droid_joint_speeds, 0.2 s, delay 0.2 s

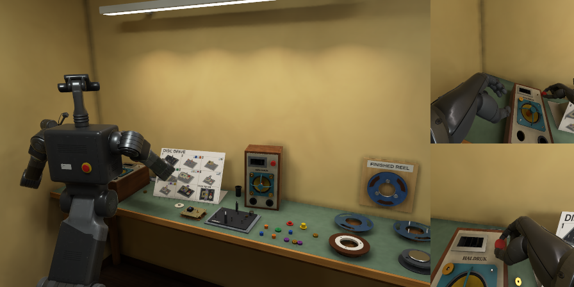R joints 48 11 -53 98 10 -86 92, 545 25 196, 23 44 -87, 89 -45 1, 11, tips 15 29 124, 15 64 125, 7 45 63, -10 43 56, -22 42 51. L joints 17 37 24 133 62 -96 58, 398 284 340, 24 -67 -71, -94 -34 0, 28, tips 15 -25 124, 24 -69 125, 7 -69 125, -10 -40 66, -21 -39 60. Torso joints 368. Base. Camera -1314 -908 836, 94 21 -26, 21 -98 -2

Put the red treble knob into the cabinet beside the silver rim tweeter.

[0.00, -0.03, -0.01, -0.12, 0.00, 0.08, -0.05, 1.00, 0.000, 0.000, 0.000, 0.000, 0.000, 0.000, 0.000, 0.000, 0.000, 0.000, 0.000, 0.000, 0.000, 0.000, 0.000, 0.00, 0.00, 0.01, 0.00, 0.00, 0.00, -0.01, 0.70, 0.000, 0.000, 0.000, 0.000, 0.000, 0.000, 0.000, 0.000, 0.000, 0.000, 0.000, 0.000, 0.000, 0.000, 0.000, 0.000, 0.000, 0.000, 0.00]
